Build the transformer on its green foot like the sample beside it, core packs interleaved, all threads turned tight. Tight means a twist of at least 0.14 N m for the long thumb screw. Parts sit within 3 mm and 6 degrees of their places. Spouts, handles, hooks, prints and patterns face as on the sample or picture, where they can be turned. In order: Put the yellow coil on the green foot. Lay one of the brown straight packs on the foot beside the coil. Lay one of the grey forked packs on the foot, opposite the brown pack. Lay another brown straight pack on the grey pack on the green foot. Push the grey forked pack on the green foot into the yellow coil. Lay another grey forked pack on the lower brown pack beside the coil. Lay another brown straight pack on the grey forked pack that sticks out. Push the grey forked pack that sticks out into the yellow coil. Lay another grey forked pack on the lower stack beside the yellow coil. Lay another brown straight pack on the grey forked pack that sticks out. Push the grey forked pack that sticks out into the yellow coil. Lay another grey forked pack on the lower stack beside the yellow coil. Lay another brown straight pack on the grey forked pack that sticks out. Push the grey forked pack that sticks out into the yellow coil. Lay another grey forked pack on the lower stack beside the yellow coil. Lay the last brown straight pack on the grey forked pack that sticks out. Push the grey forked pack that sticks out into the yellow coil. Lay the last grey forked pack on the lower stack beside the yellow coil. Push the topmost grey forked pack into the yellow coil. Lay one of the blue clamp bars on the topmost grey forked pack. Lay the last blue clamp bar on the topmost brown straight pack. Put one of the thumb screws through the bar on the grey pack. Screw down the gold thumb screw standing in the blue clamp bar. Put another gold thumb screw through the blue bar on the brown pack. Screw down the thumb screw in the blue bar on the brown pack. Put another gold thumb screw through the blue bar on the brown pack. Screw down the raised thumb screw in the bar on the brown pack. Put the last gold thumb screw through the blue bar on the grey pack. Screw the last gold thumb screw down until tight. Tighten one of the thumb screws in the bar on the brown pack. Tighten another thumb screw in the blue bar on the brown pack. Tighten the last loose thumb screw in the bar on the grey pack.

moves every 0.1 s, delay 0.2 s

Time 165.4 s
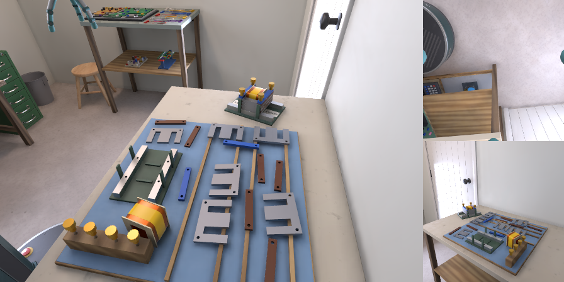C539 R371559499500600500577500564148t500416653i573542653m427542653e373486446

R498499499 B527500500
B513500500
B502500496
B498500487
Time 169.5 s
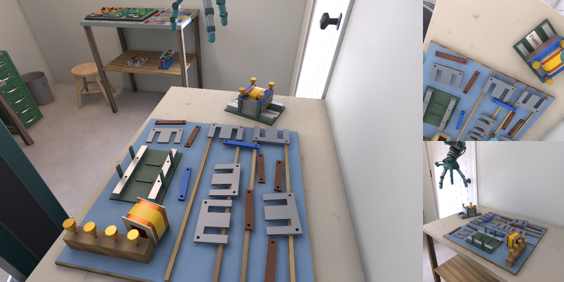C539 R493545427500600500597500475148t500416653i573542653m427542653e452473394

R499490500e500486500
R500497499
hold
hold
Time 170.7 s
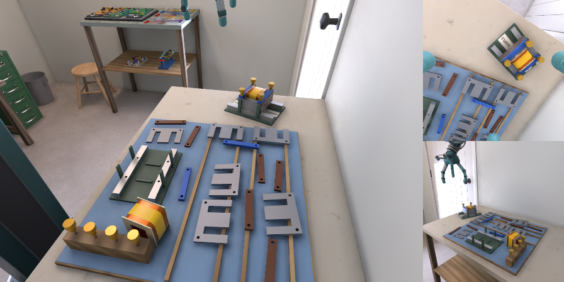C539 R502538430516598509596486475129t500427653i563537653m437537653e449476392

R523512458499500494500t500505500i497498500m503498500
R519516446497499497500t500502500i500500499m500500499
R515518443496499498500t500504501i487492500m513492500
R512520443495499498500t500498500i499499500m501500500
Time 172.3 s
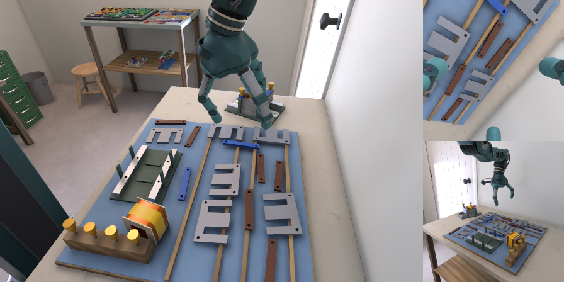C539 R515565351534594499594466493107t500438652i554531653m446531653e447495354

R472518451493489507500
R465517455495486511500
R460517459496483513500
R456516465497478515500
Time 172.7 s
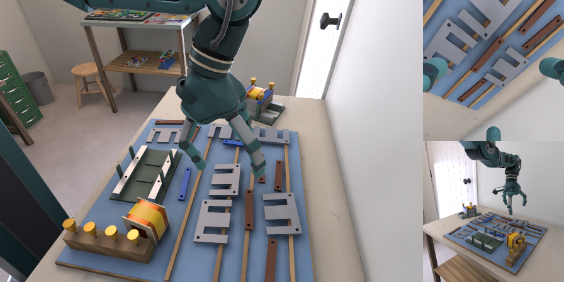C539 R506573329530595494595471509107t500438652i554531653m446531653e443499346

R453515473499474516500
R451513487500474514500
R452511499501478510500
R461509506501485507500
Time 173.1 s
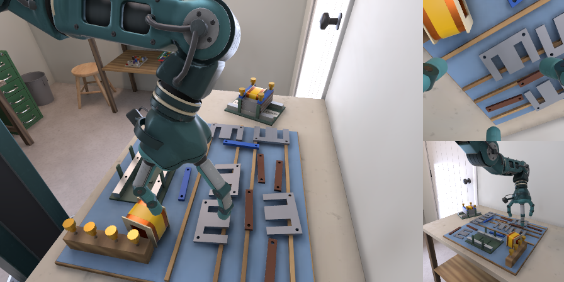C539 R488580314511599497592491539107t500438652i554531653m446531653e436505341

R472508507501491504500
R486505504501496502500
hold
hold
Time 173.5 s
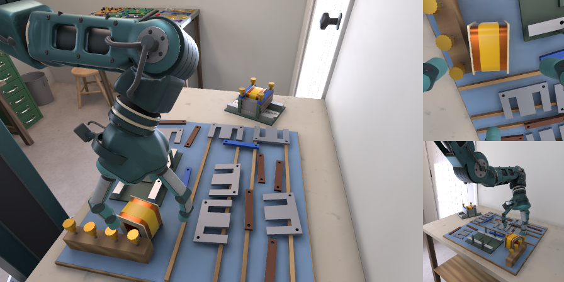C539 R471584315501600500581499559107t500438652i554531653m446531653e423516344

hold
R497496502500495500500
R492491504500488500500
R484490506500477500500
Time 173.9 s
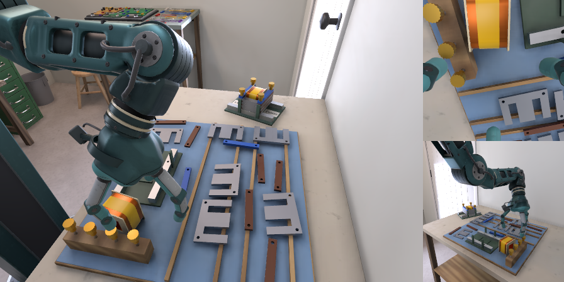C539 R470585315500600501580499560107t500438652i554531653m446531653e422517345

R478491507499467500500
R473495509499460500500
R472498509500458500500
R472503509500458500500
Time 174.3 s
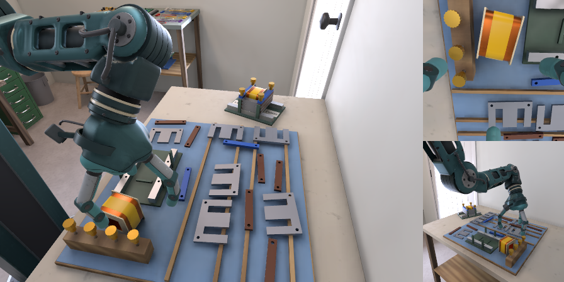C539 R465581317500600501558500581107t500438652i554531653m446531653e411523349

R474506509500461500500
R480511507499470500500
R488513504500481500500
R495510502500491500500
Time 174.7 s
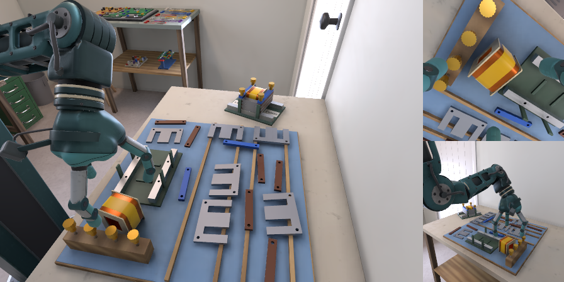C539 R453582321500600500503500600107t500438652i554531653m446531653e390530355

hold
hold
hold
R500491499
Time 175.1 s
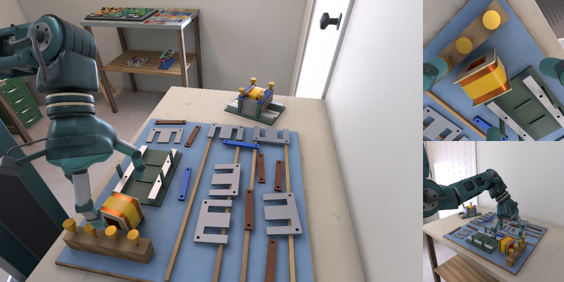C539 R450585322500600500485500599107t500438652i554531653m446531653e384531356

R500486499
R500496499
R500510500
R500512500
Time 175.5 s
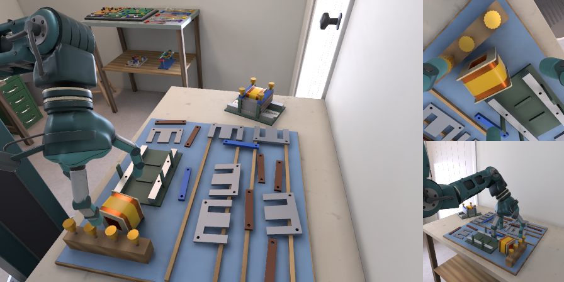C539 R450583322500600500486500599107t500438652i554531653m446531653e384531356

hold
hold
hold
R500500500t500507500i496498500m504498500
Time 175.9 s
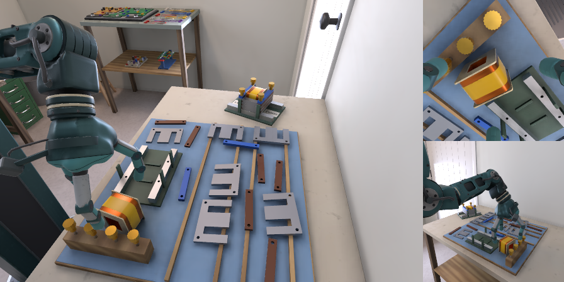C539 R450586322500600500486500599107t500438652i554531653m446531653e384531356

R500501500t500513500i491495500m509495500
R500502500t500512500i490495500m509495500
R500503500i490494500m510494500
R500503500t500503500i490494500m510494500
R500504500500500499500t500503500i495497500m509495500
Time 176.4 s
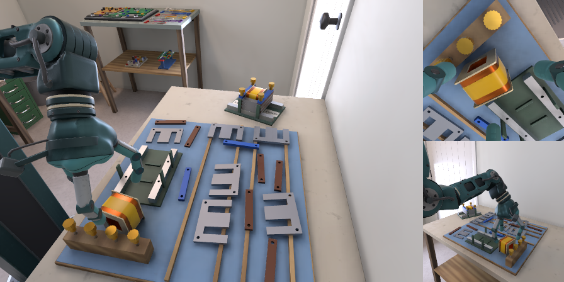C539 R450586322500600500486500599089t500449652i547527653m453527653e384531356

R500504500t500504500i495497500m505497500
R499504500t500505500i497498500m503498500
R499504500t500505500
R500505500t500502500i497498499m504498499
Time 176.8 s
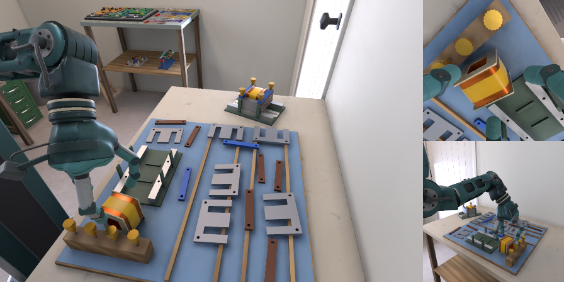C539 R450588322501600500486500599073t500453652i539522653m463521653e384531356

R500506500t500507498i490494497m510494497
R500506500t500501500i499500500m500500499
R500506500m497502500
R500507500t500498501
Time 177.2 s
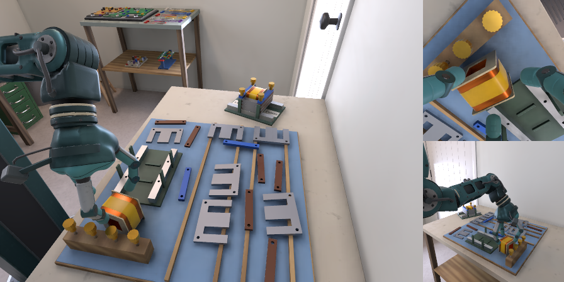C539 R450590322501600500486500599062t500458652i534520652m467519652e384531356

R500507500
R500507500t500503500i497498500m502499501
R500505500t500508500i492495500m507496501
R500504500t500512500i490494500m510494500
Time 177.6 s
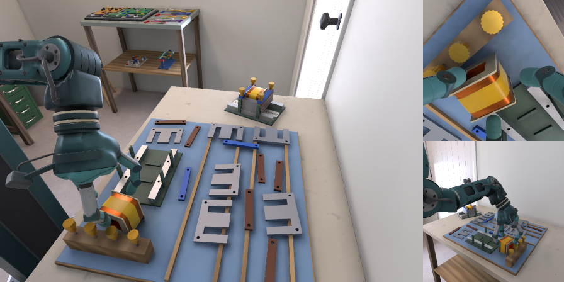C539 R450592322501600500486500599065t500458652i535520653m465520652e384531356

Rt500502500i498499500m502499500
R500501500t500505498i493496497m508495497
Rt500511496i486492494m516491494
Rt500516494i481489491m521488491
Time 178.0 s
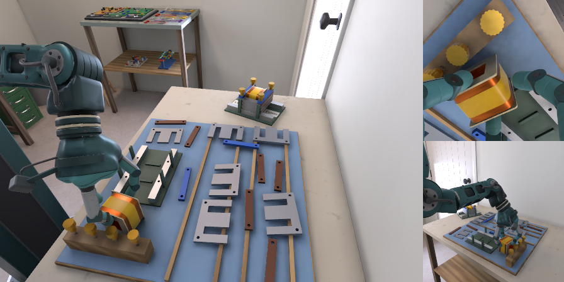C539 R450594322501600500486500599050t500466653i527516653m469518653e384531356

Rt500515495i486492494
Rt500517495m521488492
R501499499
R501497499
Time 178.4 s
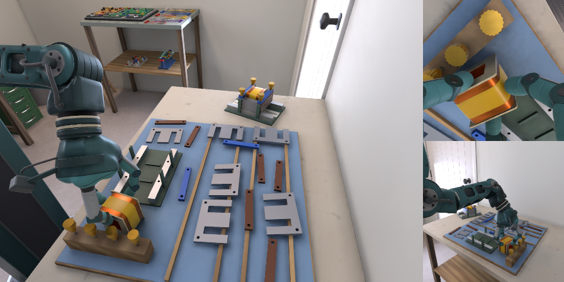C539 R450594322501600500486500599042t500467652i519511649m471517652e384531356

R501495499m521487491
R500493500
R500489500
R499487501
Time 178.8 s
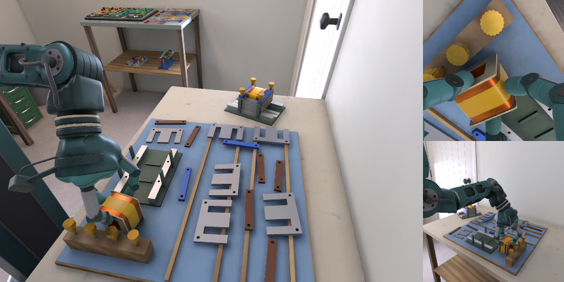C539 R450594322501600500486500599042t500467652i519511649m471517652e384531356

R500483500
R500484500t500517494m521487491
R500489500m521486491
Rm521486491
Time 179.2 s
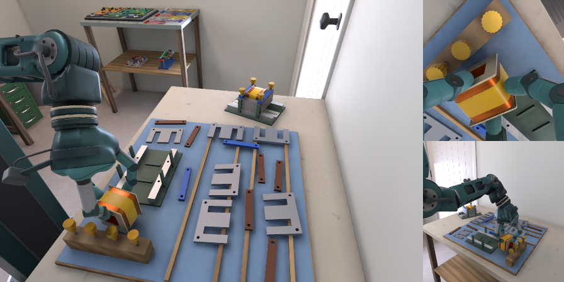C539 R450590322501600500486500599042t500467652i519511649m471517652e383531356

Rm520486491
R500498500m520486491
R500497501m520486491
R501492509500499499500m520486491
R503488520500497499500m520486491
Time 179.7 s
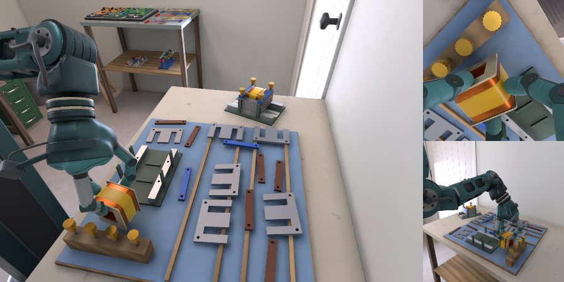C539 R450587322500600500486500599042t500467652i519511649m471517652e383531356

R506487537500494499500m520485491
R508491552499492498500m520485491
R508497559499491498500m520485491
R508503556500491498500m520485491
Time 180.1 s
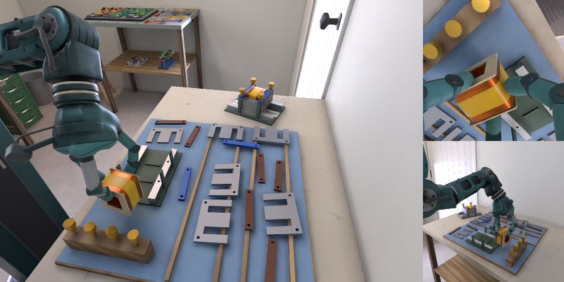C539 R452583330501600500482501598042t500467652i519511649m471517652e382531357

R506509542501493498500m520485491
R504512525501496499500m520485491
R502509510m519485491
R501503503m519484491
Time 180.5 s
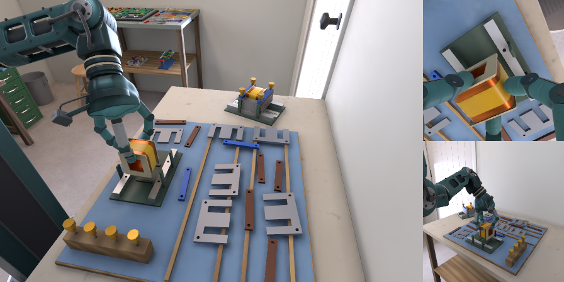C539 R455584352504600499470503595042t500467652i519511649m471517652e382531359

R500499500500499499500m519484491
Rm519484491
Rm519484491
Rm519484491
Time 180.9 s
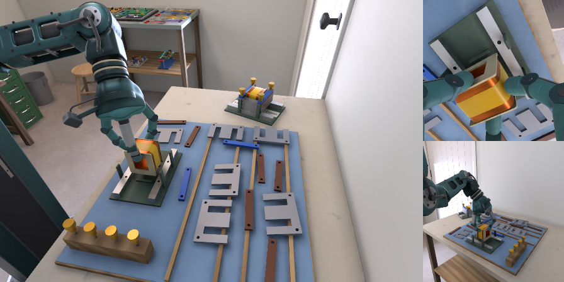C539 R456587354504600499469502595042t500467652i519511649m471517652e383531359

R500501501498500500500m519484491
R500503501496500500500m519484491
R500505502496500500500m519484491
R500505502497500500500m519483491
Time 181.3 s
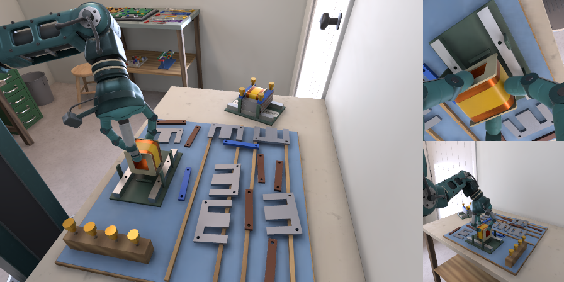C539 R456588354504600498468503595042t500467652i519511649m471517652e383531359

R500505501i490494496m519483491
R500503500m519483491
R500502500m519483491
R500500501500500500500m519483491
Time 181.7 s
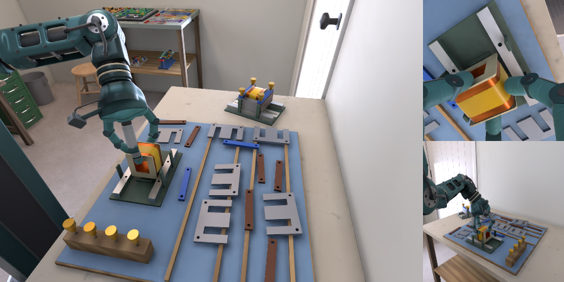C539 R456590355504600494468507594042t500467652i519511649m471517652e384531360

Rt499518493m519483491
R500498502m519483491
R500499501m519483491
R500499499502500499500m519483491
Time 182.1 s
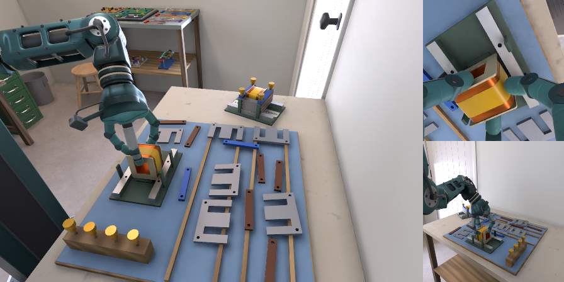C539 R456591355503600494468507594042t500467652i519511650m471517652e384531360

R500500498503500499500i491494496m519483491
R499501497504500499500m519482491
R499501497m519482491
R499500498502500499500m519482491
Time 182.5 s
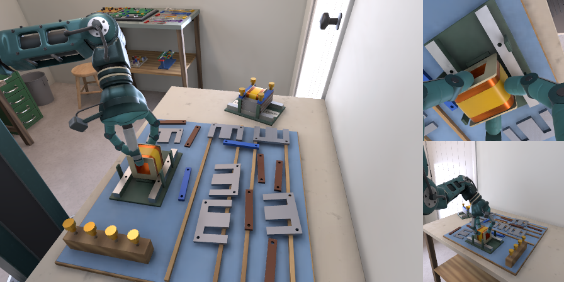C539 R456592355504600495468506595042t500467652i519511650m471517652e384531360

Rm519482491
Rm519482491
Rm519482491
Ri491494496m519482491
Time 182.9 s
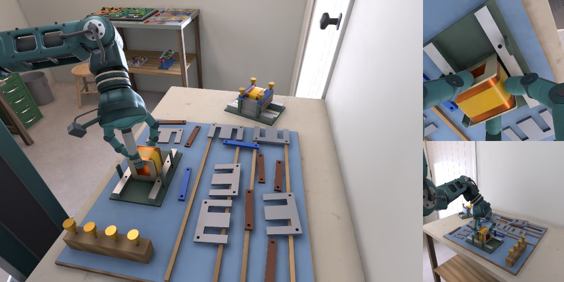C539 R456592354505600499468502595042t500467652i519511650m471517652e383531359

Ri491494496m519482490
R499498500t499517494i491494496m519482490
R499497500t499517494i491494496m519482490
R499498500t499517494i491494496m519482490
Ri491494496m519482490
Ri492495496m519481490
Ri492495496m519481490
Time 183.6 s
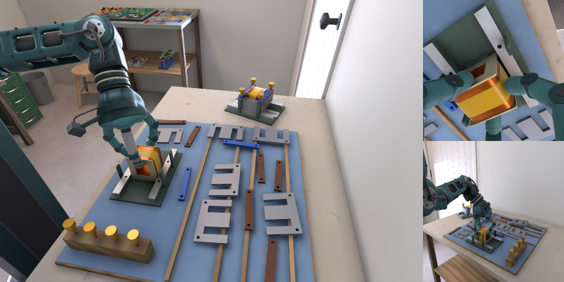C539 R455592354505600499468502595042t500467652i519511650m471517652e382531359

Ri492495496m519481490
Ri492495496m519481490
R500500500500500500500t499513495i494496497m515487493
Rt500505499i498499499m505495498
Rt500499500i501500500m499500500
Rt500499500i501501500m499501500
Rt500499500i502501500m499501500
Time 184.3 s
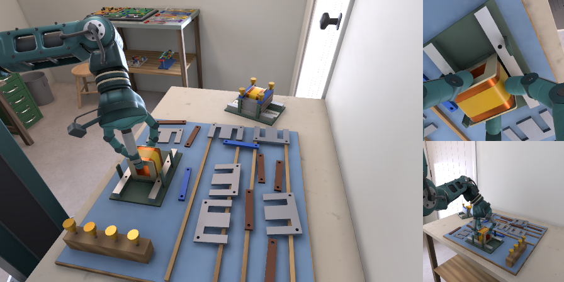C539 R456593354504600499468502595044t500466653i520511650m470517653e383531359

Rt500498500i502501500m499501500
Rt500495500i507504501m496503500
Rt500488500i515509502m491505500
Rt500489500i517510502m491505500
Rt500493500
Rt500498500i508504501
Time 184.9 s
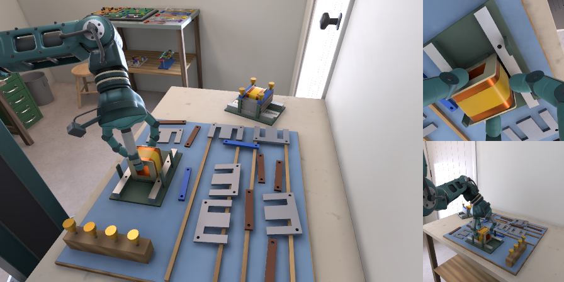C539 R455592354505600499468502595058t500459653i527515651m465520653e382531359

hold
hold
hold
hold
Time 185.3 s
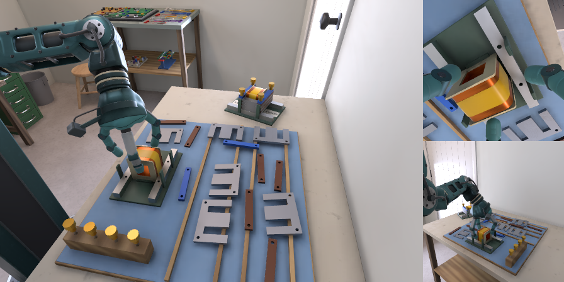C539 R455592354505600499468502595077t500453653i540523653m459524653e382531359

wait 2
R500499500
Rt500498500i503502500m498501500
R500497500t500492500i508504500m493504500
R499495500t500487500i512507500m488507500
R499492500t500483500i515508500m485509500
R500490500t500482500i516509500m484509500
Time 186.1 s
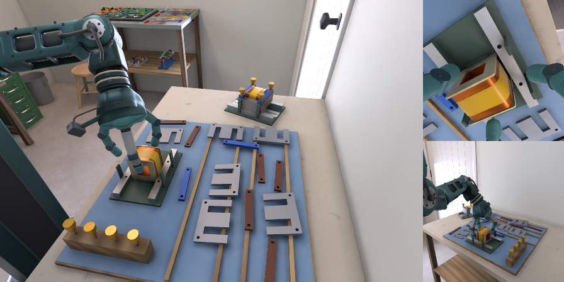C539 R455592354505600499468502595082t500450653i543525653m457525653e382531359

R500489500t500482500i516509500m484509500
R500489500t500482499i516509499m484509499
R500493500t500490500i512507499m488507499
Rt500492499
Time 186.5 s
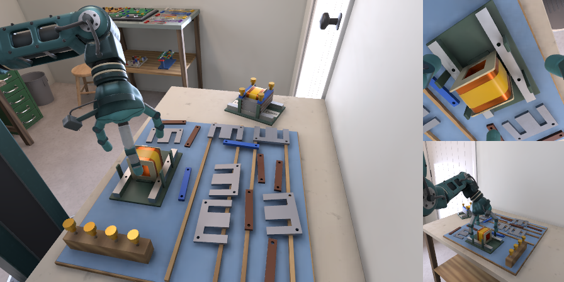C539 R455588354505600499468502595125t500428653i561535653m439535653e382531359

Rt500497500
Rt500499500
hold
hold
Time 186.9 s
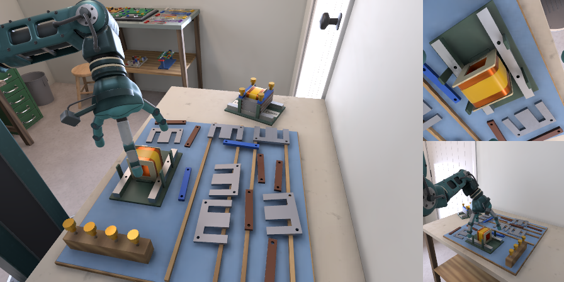C539 R455586354505600499468502595148t500415652i573542652m427542652e382531359

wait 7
R510494495t500502500i498499500m502499500
R521488490500499501500t500507500i493496500m506496500
R537485483t500512500i489494500m511494500
R549486477500498502500t500511500i489494500m510494500
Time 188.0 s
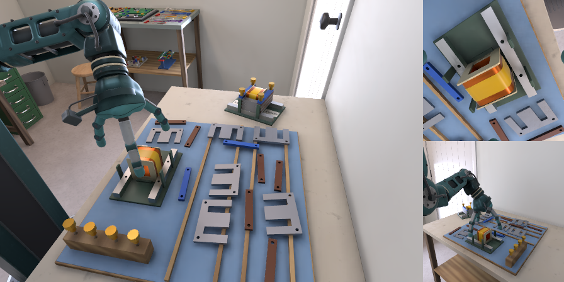C539 R458585353505600499468502595148t500417653i572542652m428542652e383531359

R556487473500498502500t500508500i490494500m510494500
R557487472500497502500t500505500i491495500m510494500
R557488472t500504500i495497500m504498500
R556489472500498501500t500505500i496498500m504498500
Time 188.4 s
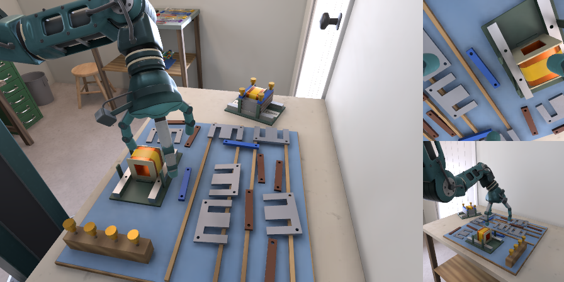C539 R477579343501600500465501594121t500430653i559534652m441534653e402527359

R553491474500498501500t500501500
R549493477500498501500t500506501i486492500m515492500
R536496483t500499500i499499500m501499500
R522499489500499500500t500502500i500500501m501500500
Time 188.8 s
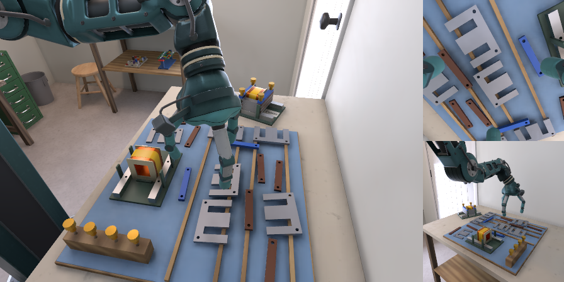C539 R500575332499600500462499593110t500434653i554531652m446531653e426516355

R508501496t500501499i506503500m494503500
hold
hold
Rt500501500
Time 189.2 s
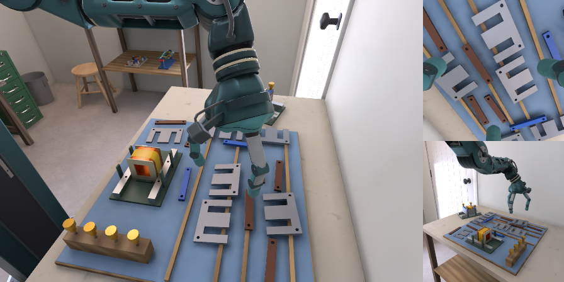C539 R508575328498600500461499592105t500437653i552530653m448530653e438506351

hold
R501504500e500504500
R500511500e501511500
R500519500e501517500
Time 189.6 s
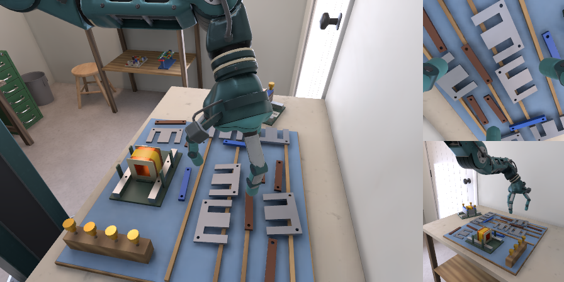C539 R508575328499600500461499592106t500438653i553531653m447531653e437506351

R500526500e501520500
R500526500e501521500
R500523500e500521500
R500521500e500521500
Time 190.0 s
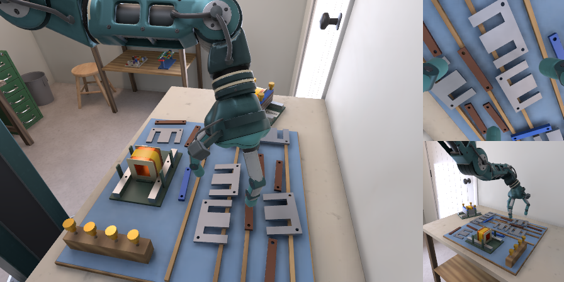C539 R508582328499600500461499592106t500438653i553531653m447531653e438512351

R500520500e500521500
R500520500e500521500
R500520500e500521500
R500520500e500521500
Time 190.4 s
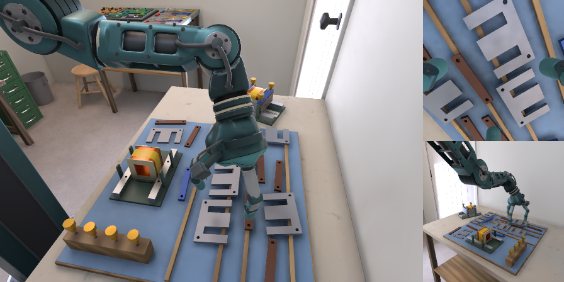C539 R508592328499600500461499592106t500438653i553531653m447531653e438520351

R500515500e499522500
R500508500e499516500
hold
hold
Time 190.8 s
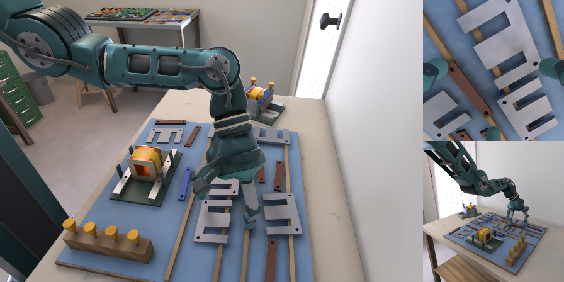C539 R508599328498600500461499592106t500438653i553531653m447531653e438529351

hold
hold
R500504500
R500507500
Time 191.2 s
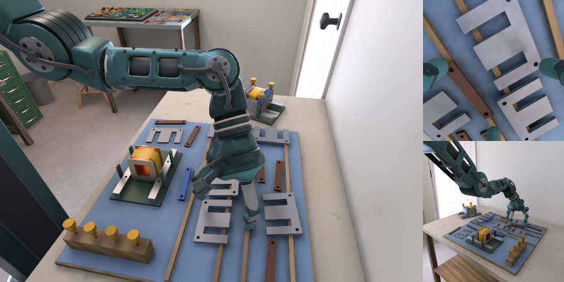C539 R508600328498600500461499592106t500438653i553531653m447531653e437531352

R499508500
R499507500
R499506500
R500504500t500503500i498499500m502499500
